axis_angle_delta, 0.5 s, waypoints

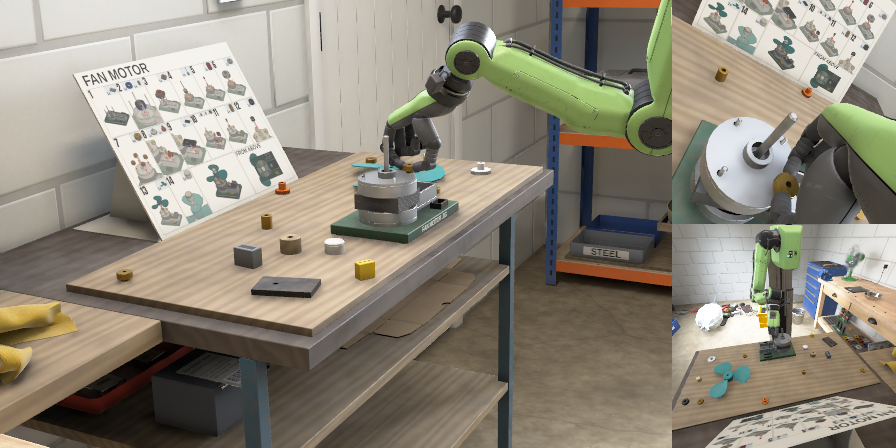R 493 -293 101, 1 0 -100, 87 -48 0, 8, tips 18 31 107, 18 63 109, 6 45 70, -10 42 62. Base. Camera 186 1241 491, 26 -92 -29, -96 -26 -4

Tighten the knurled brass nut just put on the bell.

position: 0.1 0.0 0.0; rotation: 0.57 -0.78 -0.26 0.3; gripper: 1.2; thumb: -0.8 -0.3 -0.1; index: 0.7 0.3 0.0; middle: 0.0 0.0 0.0; ring: 0.0 0.0 -0.1
base: 0.0 0.0 0.0
